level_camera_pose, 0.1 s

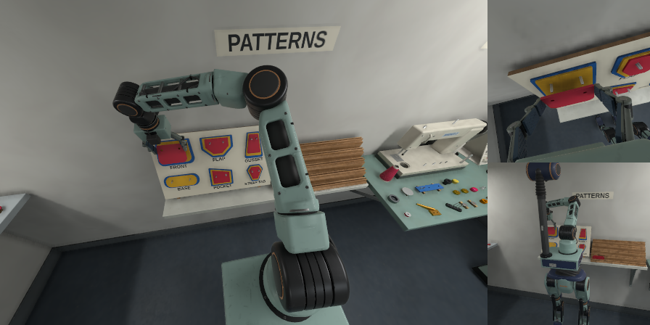R -311 472 502, -5 94 33, 99 0 17, 110. Base. Head -10 48. Camera 772, 0 74 67, 100 0 0
R422618375495594533599500517110 B500500500 E500500

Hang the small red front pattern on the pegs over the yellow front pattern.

R422619376495594533599500517098
